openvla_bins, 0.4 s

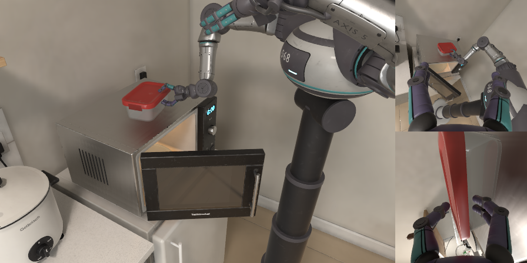R -126 -127 1061, -90 10 42, 29 86 42, 31, tips 0 -21 95, 8 21 96, -8 21 96. L 54 -199 491, -31 -16 94, 79 -59 16, 83, tips 0 50 96, 8 -49 97, -8 -49 97. Camera 1671, 1 -84 -54

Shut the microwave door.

139 129 123 129 129 127 105 128 128 128 128 128 128 128 128 128 128 128 128 128 128 128 255 128 128 128 128 128 128 128 128 128
